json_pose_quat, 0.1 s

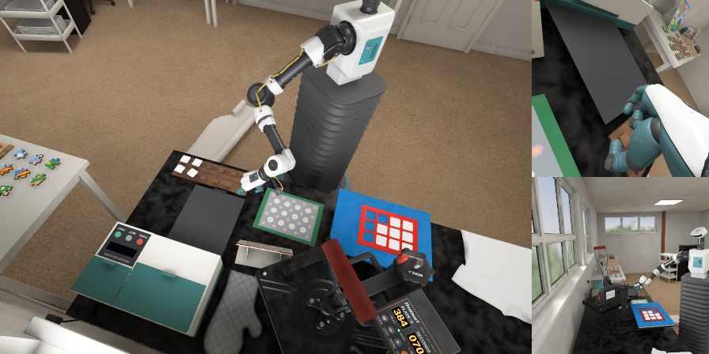R 237 -638 85, -13 0 -99, -25 -97 3, 27, tips 16 18 107, 16 76 108, 6 44 74, -10 40 66, -22 39 60. Base. Camera 797 -906 1124, -48 30 -83, 47 88 4
{"arm": {"position": [0.237, -0.638, 0.085], "rotation": [0.007, 0.990, -0.125, -0.065], "gripper": 0.027, "thumb": [0.016, 0.018, 0.107], "index": [0.016, 0.076, 0.108], "middle": [0.006, 0.044, 0.074], "ring": [-0.010, 0.040, 0.066], "little": [-0.022, 0.039, 0.060]}, "base": [0.000, 0.000, 0.000]}

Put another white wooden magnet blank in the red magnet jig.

{"arm": {"position": [0.192, -0.671, 0.078], "rotation": [0.012, 0.981, -0.177, -0.075], "gripper": 0.028, "thumb": [0.016, 0.017, 0.107], "ring": [-0.010, 0.041, 0.065], "little": [-0.021, 0.039, 0.060]}}
